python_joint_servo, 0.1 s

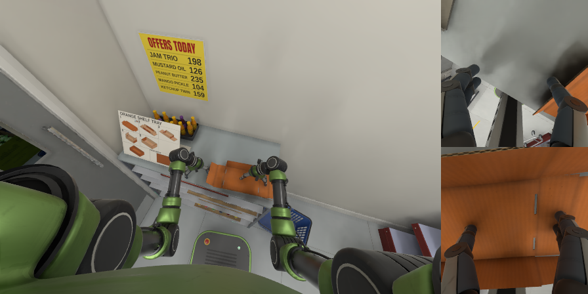R joints -3 2 94 39 -91 99, 482 -130 15, 1 -1 -100, -5 -100 1, 126, tips 0 -75 146, 12 74 147, -12 74 147. L joints 8 -2 102 36 -89 107, 466 217 27, -2 5 -100, 38 -93 -5, 114, tips 0 66 147, 12 -65 147, -12 -65 147. Torso joints 726. Base. Camera 102 12 862, 57 9 -81, 16 -99 0
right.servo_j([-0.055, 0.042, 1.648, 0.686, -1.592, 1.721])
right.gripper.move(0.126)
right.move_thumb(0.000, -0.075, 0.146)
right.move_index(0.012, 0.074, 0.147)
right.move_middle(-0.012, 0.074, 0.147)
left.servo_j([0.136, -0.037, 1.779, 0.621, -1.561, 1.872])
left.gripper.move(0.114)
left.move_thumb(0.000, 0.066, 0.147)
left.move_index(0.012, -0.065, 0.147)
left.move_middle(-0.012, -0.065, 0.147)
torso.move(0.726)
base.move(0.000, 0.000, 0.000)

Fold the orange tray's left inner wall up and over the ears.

right.servo_j([-0.065, 0.043, 1.625, 0.668, -1.580, 1.718])
right.gripper.move(0.117)
right.move_thumb(0.000, -0.072, 0.147)
right.move_index(0.012, 0.070, 0.148)
right.move_middle(-0.012, 0.070, 0.148)
left.servo_j([0.091, -0.041, 1.803, 0.634, -1.544, 1.918])
left.gripper.move(0.109)
left.move_thumb(0.000, 0.064, 0.146)
left.move_index(0.012, -0.061, 0.147)
left.move_middle(-0.012, -0.061, 0.147)
